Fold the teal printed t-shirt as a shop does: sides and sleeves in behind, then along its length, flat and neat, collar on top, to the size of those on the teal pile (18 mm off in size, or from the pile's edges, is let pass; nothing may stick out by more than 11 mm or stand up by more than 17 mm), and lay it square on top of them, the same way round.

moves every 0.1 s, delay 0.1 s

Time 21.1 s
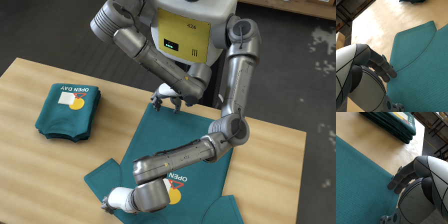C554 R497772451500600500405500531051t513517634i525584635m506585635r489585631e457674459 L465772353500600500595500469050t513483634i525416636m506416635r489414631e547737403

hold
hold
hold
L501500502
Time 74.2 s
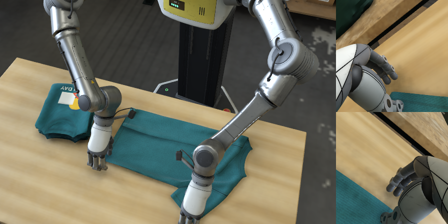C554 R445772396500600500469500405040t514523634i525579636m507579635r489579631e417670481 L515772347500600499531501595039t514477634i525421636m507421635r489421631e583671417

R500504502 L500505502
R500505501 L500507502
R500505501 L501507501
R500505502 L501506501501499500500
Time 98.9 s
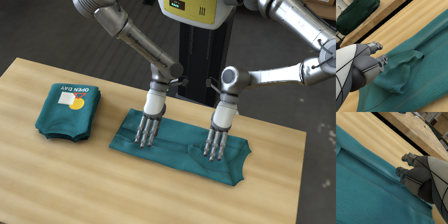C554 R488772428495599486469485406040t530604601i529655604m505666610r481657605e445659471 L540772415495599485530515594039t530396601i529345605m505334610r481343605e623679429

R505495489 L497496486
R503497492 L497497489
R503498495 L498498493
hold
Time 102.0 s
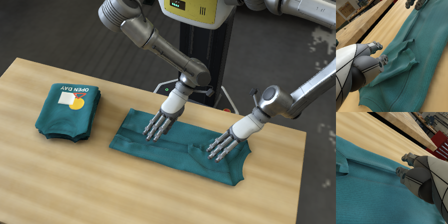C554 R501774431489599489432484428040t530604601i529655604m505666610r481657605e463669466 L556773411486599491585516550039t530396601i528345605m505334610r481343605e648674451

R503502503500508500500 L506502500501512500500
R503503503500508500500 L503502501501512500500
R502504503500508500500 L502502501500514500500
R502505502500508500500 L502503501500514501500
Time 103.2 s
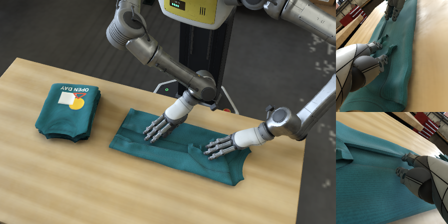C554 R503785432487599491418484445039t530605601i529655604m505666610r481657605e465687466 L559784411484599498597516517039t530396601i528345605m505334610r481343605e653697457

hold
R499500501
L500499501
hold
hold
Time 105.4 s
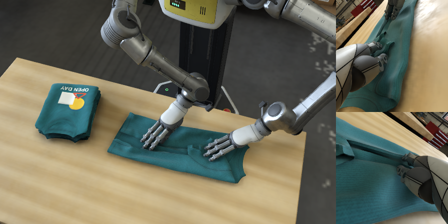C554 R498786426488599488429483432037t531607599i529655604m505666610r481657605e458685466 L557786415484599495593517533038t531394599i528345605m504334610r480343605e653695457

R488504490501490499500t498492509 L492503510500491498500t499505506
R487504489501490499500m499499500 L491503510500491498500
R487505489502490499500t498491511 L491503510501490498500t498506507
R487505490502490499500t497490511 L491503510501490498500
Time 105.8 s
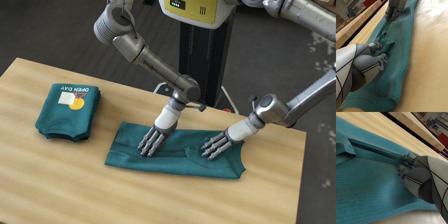C554 R494787421490598485440482422037t531608597i529655604m504666609r481657605e453683467 L553786418484598492587518547038t531394600i528345605m504335610r480343605e647687449

R488505491502491499500t497489513m500499501 L491503510501491498500
R489505491502492499500t497488513 L490503509501493497500t498506507
R490505492503493499500t497487514m501499502 L491504508500494497500
R492506494503494499500t497487514 L492504507500495498500m501502501
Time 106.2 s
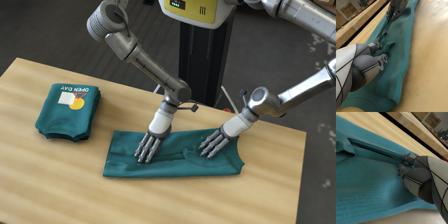C554 R490787417491598484451481415037t531607596i529655604m504666609r481657605e449681468 L549786422485598490580518558038t531395600i528345605m504335610r480343605e644687445

R493505496503495499500t497489513 L493504506501496498500
R494505497503497499500 L495503504501497498500t498507508
R495505498503498499500t497491512 L497503503501498498500m501501502
R497505500t498492510m500499502 Lm501502503
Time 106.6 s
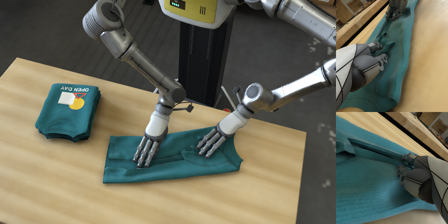C554 R488787415492598483456481412038t531606597i529655604m505666610r481657605e447680468 L546786423486598489576518562038t531395600i528345605m504335610r480343605e642689444

Rt498493509 Lt498508508m501501502
hold
Rt498494508m500499501
Rt498495507 Lm501501502
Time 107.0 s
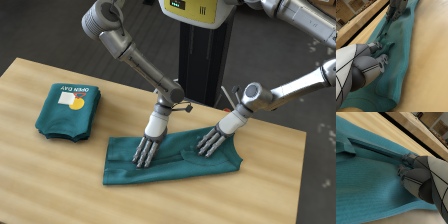C554 R487787414492598483457481412037t531607596i529655604m505667610r481657605e447680468 L546786423486598489576518563039t531395600i528345605m505335610r480343605e642689444

Rt499496506
R498503501m500497503 L499501501t498506508
R498499501t499496506 L499498501t498506507
R499495501t499495506 L500495501t498506507m501501500
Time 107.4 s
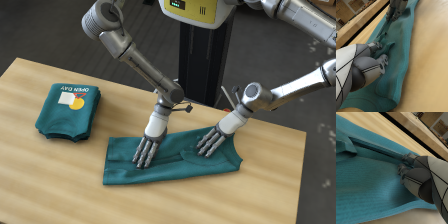C554 R487787414492598483457482412037t531608596i529655604m505667609r481657605e446679468 L546786423486598489576518563040t530396601i528345605m505335611r480343605e642688444

R499491502t499496506 L500490501m500500499
R499485502t499497504 L500484502t499503504m500500499
R499479501t500499501m500501499 L500480502t500501500m499499499
R497478500 L501479504500500499500t501495495
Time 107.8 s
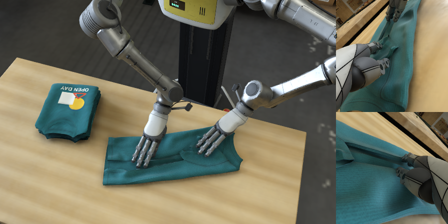C554 R487782414493599485457484411039t530604602i529655604m505664612r481657605e445674469 L546781423487599490576516563044t529401607i528345605m505335611r480343605e643684445

R492480498501499499500 L506481507t501495495
R488484495502498499500 L510485510500500498500t501496496
R484487494 L513488513
R483490493501499500500 L514491515
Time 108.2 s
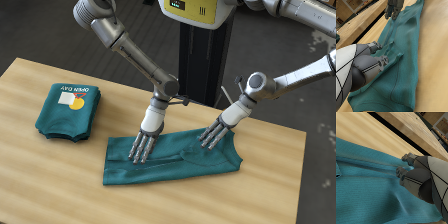C554 R484775413494599487458486410040t530604601i529655604m505665611r481657605e440668471 L549774426489599490576515563040t530396602i528345605m505335610r480343605e647677449

R483492494501498500500 L515493515
R483494494 L516495515501500499500
R482496493 L516496516
R483497494500499500500 L515497514
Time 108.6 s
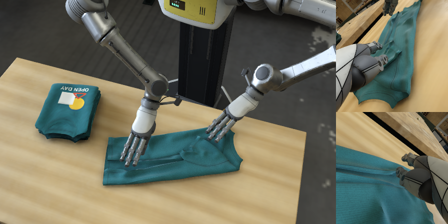C554 R476772409494599488460487410040t530604601i529655604m505665611r481657605e435666473 L556771433490599490576514563039t530395601i528345605m505335610r480343605e652673456

R486498495 L513497512
R489499496 L510498510
R491499498500500500500 L507499508
R495499499 L504500505
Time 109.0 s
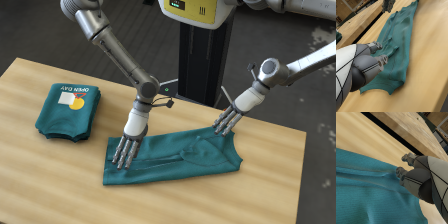C554 R471772407494599488460487409040t530604601i529655604m505665611r481657605e432665474 L561770437490599490577514563039t530395601i528345605m505335610r480343605e655670461

R498499500
hold
L500499501
hold
R500499501
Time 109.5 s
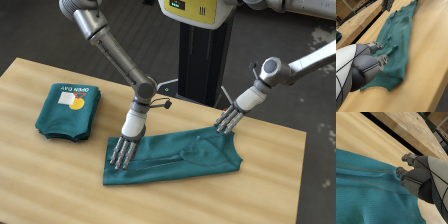C554 R470771406494599488461487409040t530604601i529655604m505665611r481657605e432665474 L562770438490599491577514563039t530395601i528345605m505335610r480343605e655670461

R501499500500502500500 L499499500500501500500
R502499499500504500500 L499499498500503500500
R503500498500505500500 L499500496500505500500
R504500496500506500500 L499500495500506500500
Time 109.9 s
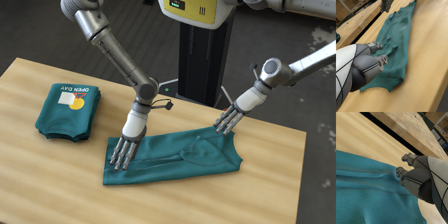C554 R471772405493599489456487411040t530604601i529655604m505665611r481657605e434666473 L562770437490599491579513560039t530395601i528345605m505335610r480343605e655669461

R505500495499507500500 L499500494500507500500
R505500494499509500500 L499500493500508501500
R505501494499511500500 L498501492500510501500
R506502495499511500500 L498503493500511500500
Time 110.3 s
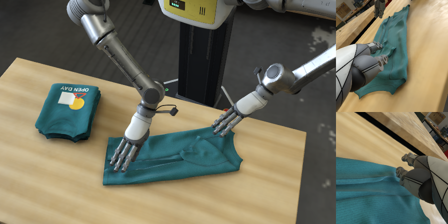C554 R473772402492599489445487418040t530604601i529655604m505665611r481657605e439669471 L562771433488599493586514549039t530395601i528345605m505335610r480343605e655669461

R505502495499511500500 L498503494500511501500
R504503496500510501500 L499503495500510501500
R504502498500509501500 L501504497500507500500
R503501499499507500500 L500503498500506500500
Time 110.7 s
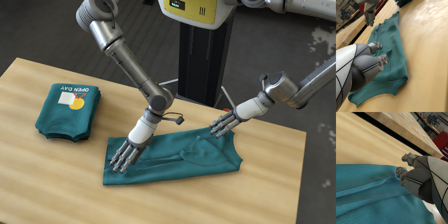C554 R475774400490599490433486427040t530604601i529655604m505665611r481657605e445673469 L561773431486599494592515536039t530395601i528345605m505335610r480343605e657675463

R501502499499507500500 L499503498500506500500e508523508
R500504499499509500500 L498504498500508500500
R501506499499510500500 L499506498500509500500
R501509500500508501500 L499509499500507501500
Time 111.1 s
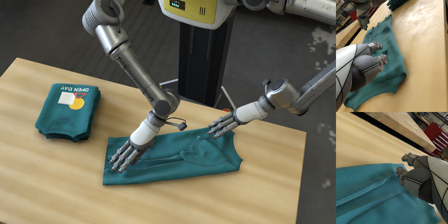C554 R476775399489599490424485437040t530604601i529655604m505665611r481657605e449677468 L561775430486599496596515525039t530395601i528345605m505335610r480343605e659684466

R501513501500505500500 L499513500499505501500
R500514501 L500514501
R499514501 L499513501
R499512502 L499512501
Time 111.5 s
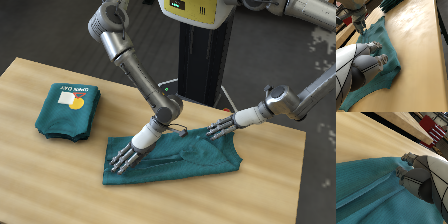C554 R476782399488599491421485440040t530604601i529655604m505665611r481657605e452683467 L561781429485599497597516521039t530395601i528345605m505335610r480343605e659692466

R500509502 L500509501
R500506501 L500506502
R500504501 L500504502
hold
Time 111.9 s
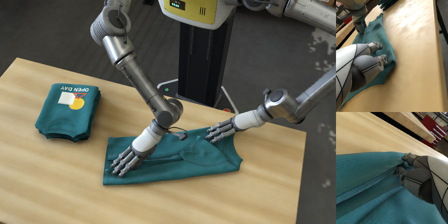C554 R476785399488599491421485440040t530604601i529655604m505666610r481657605e453686467 L561785429485599496597516521039t530395601i528345605m505335610r480343605e659695467

hold
hold
R500500501 L500500501
hold
R500501502500500500500m499500500 L500501501
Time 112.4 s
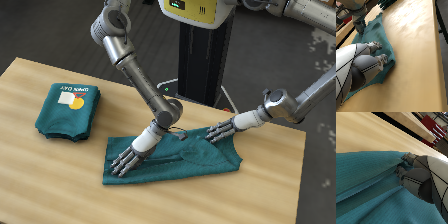C554 R476785399488599491421485440040t530604601i529655604m505666610r481657605e453686467 L561785429485599496597516521039t531395601i528345605m505335610r480343605e659695467

R500501502 L500501501
Rt500500501 L500501501
R500501501m500499501 L500501501
L500501501
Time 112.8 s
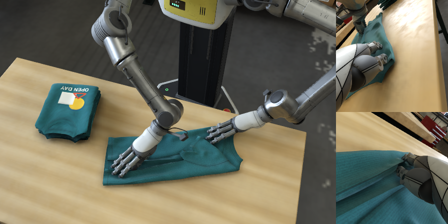C554 R476786399488599491421485440039t531606600i529655604m505667609r481657605e453686467 L562786429485599496597516521038t531394599i528345605m505334610r480343605e659696467

Rm500498502 Lt499502503
R499500501t499498503 L499500502
R499500501500499500500 L498500503500499499500t499503504
R498500500500498500500t499497503 L496501505500498499500t499504504
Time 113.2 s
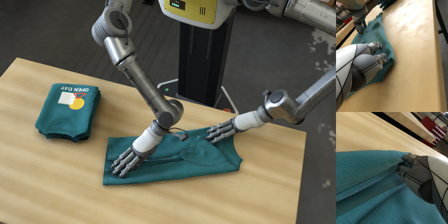C554 R476786399487599490422484440038t531606600i529655604m504666609r481657605e453686467 L561786430485599496596516522037t531394599i528345605m505334610r480343605e659696467

R497501499501497499500t499496504m500498502 L495501507500497499500
R496501498501496499500m500498502 L494501508500497499500
R496502497501495499500t499496505 L492501509500496499500t499505505
R495503496500494499500t500499502m501499502 L490501511500496499500t499505506
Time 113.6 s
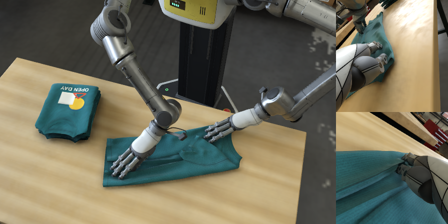C554 R475786398488599490425484436038t531606600i529655604m504665610r481657605e452686467 L559786433485599495595516527038t531394599i528345605m504334610r480343605e657693463

R494503495500493499500t499497504 L488501512500495499500
R493503495501493499500 L488502512500495499500t499504505m501501501
R493502495501492499500t499495505 L489502512500494499500t499505506
R494503495501492499500t499495506m501497503 L490502513501494498500t499505507
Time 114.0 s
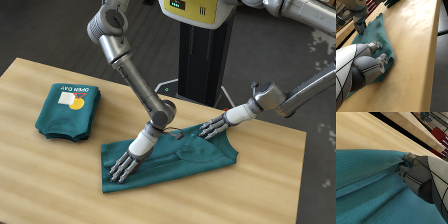C554 R473786395489599487432483428038t531606599i529655604m504667609r481657605e449685468 L553786437484599494592517534038t531394599i528345605m505334610r480343605e649684451

R495503496502492499500t498494506 L489502513501494498500
R494503496502492499500t498494507 L488503513500495498500t498506507
R493504495502492498500m502497504 L487504513500495498500t498506507
R493504495501492498500 L487503512500494498500t498507508
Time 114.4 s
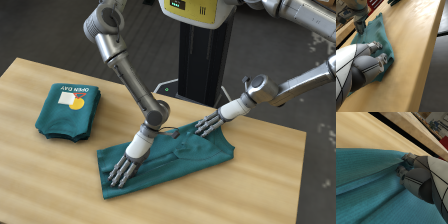C554 R471786393490599486441483421039t531606599i529655604m504666609r481657605e446684469 L548786442485599493589517542038t531394599i528345605m505334609r480343605e645686446

R494504495502492499500t498494508 L486503512500494498500m500501502
R495504496502492499500t498493508m501496504 L486504512500495498500t498508509
R495504496502492498500 L486504512500495498500
R495504496502493498500t498492509 L485503512500494498500t498509510
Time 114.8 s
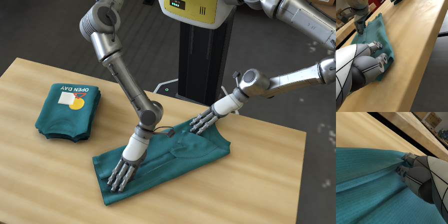C554 R469786390492598484450482415038t531606599i529655604m505665610r481657605e443684469 L542787446485599492585517550038t531394598i528345605m504334610r480343605e640692443

R495504496503493499500t498494507 L484504513500494498500
R496504496503494499500t498493507 L485504512500495497500t498508509
R497504497503494499500t498491509 L487504510501495497500t498507508m501501501
R497503498503495499500t498491510 L488503508501496498500t498506507
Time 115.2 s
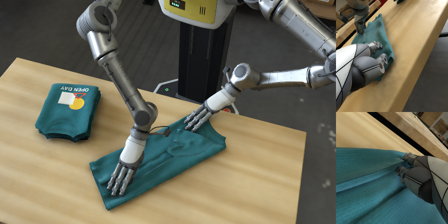C554 R468786388493598484458482411039t531605599i529655604m505666610r481657605e441683470 L536787451486599491580517557038t531394598i528345605m505334610r480343605e634700439

R498503499503496499500 L490503507500497498500t499504506m501502501
R498504499502497499500 L492503506500498497500t499502504
R498504500502498499500 L494502505501498497500t499503504
R499504501503499499500t498492509 L496501503m500502502
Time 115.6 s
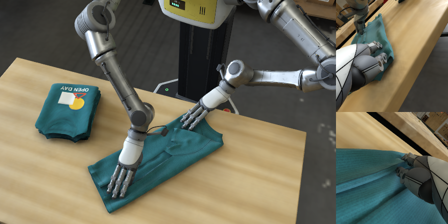C554 R467786387494598483462482409039t530605601i529655604m505664611r481657605e440683470 L533787453487599490578517561036t531393597i528345605m505334609r480343605e631705437

Rm500499502
R499504502 L499502501
R499504502m500499501 Lm501502503
Lt499503503
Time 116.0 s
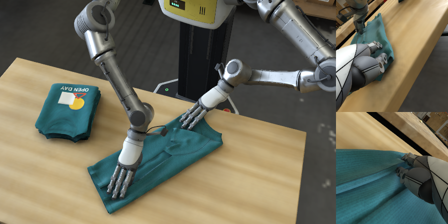C554 R467786387494598483462482409039t530605601i529655604m505665611r481657605e440683470 L532787453487599490578517561037t531393598i528345605m504334609r480343605e630706437

Lt499502503
Rm500499501 Lt500501501
R499503501 Lt500501502
R499502501m500499501 L498501501t500499500m501503503
R499502501502499499500t498492509 L497501502501499499500t500499499m501503504
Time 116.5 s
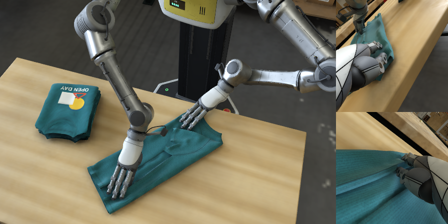C554 R467786386494598484462483409040t530604601i529655604m505665611r481657605e440683470 L532787453487599490578517561037t531393597i528345605m505334609r480343605e630706437

R498503500502497499500 L495502504501498499500t500501500
R498503500502497500500 L493501505500498498500t500501501
R498503500502497500500m500500499 L490501506500497498500
R498503499502496500500t498493507 L488502508501496499500m501504504
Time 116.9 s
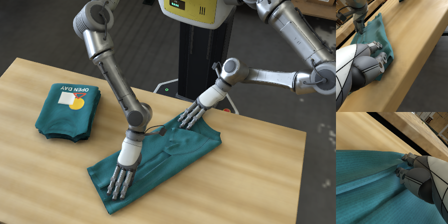C554 R467785386495598483466483408040t530603602i529655604m505664611r481657605e439683471 L530787454488599489575517564037t531392597i528345605m505334610r480343605e626710436

R498503498502495500500m500501499 L486503509501495499500
R498502498502494500500 L485503510501495498500
R497502498502494500500t498494506 L483503510501495498500m501505505
R497503498502494499500t499495506 L482503511501494498500i501500500
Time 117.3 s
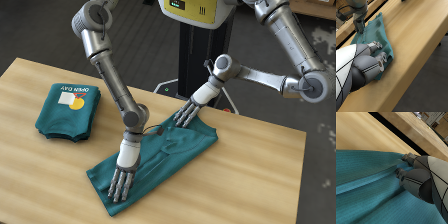C554 R466785384496599484474483405041t530603602i529655604m505666610r481657605e438683471 L523787458488599488570517570036t532392596i528345605m504333609r480343605e618720435

R498503498502494499500t499496505 L482503511501494498500
R498502499501493500500t499496505 L483503510501495498500m502505506
R498502499501493500500t499496504 L482503509501495498500r501500501
R498503499501494500500 L482503510501494498500m502506507
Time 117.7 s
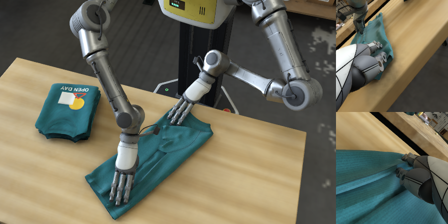C554 R466786383498599484483483403040t530604602i529655604m505666610r481657605e436683472 L516787461489598487563517576036t532392596i529345604m504333608r480343604e607731435

R498502499501494500500 L481503510501494498500
R498502499501494500500t499497503 L481503509502495498500r500500499
R499502499501494500500t500499501 L481503509502495498500m502507508r500501500
R499502500501494500500t500501500 L482503509501494498500
